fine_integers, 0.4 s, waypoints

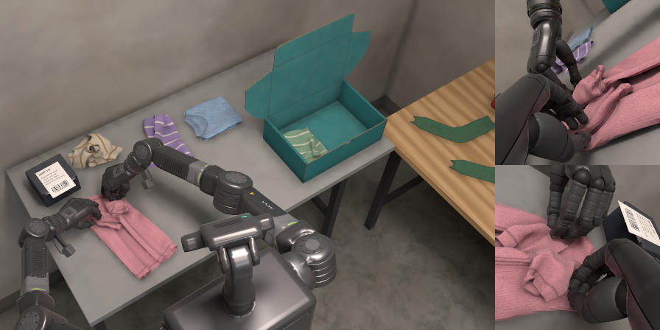R 648 11 18, 3 7 -100, 35 93 8, 0, tips 15 44 122, 20 56 124, 4 56 124, -12 54 121, -28 56 109. L 614 106 22, 13 -40 -91, -28 86 -42, 8, tips 15 -35 124, 21 -58 126, 4 -58 125, -13 -59 122, -28 -61 109. Base. Camera -388 303 1560, 48 -36 -80, -57 -82 3
64841,1092,1805,5590,30750,1164,0,1506,4414,12176,2027,5632,12412,413,5584,12437,-1246,5401,12143,-2786,5568,10935,61393,10593,2158,-4723,29659,-6610,795,1496,-3530,12407,2104,-5827,12561,389,-5822,12543,-1272,-5891,12176,-2802,-6107,10892,0,0,0

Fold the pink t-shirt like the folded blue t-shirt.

64828,886,2197,5640,30774,1098,2267,1516,2525,12459,2096,6990,12546,415,6847,12571,-1301,6572,12217,-2888,6755,11036,61368,10709,2421,-4894,29646,-6415,4000,1603,-1208,12461,2105,-7181,12561,389,-7227,12542,-1273,-7195,12176,-2791,-7264,10944,35,7,0
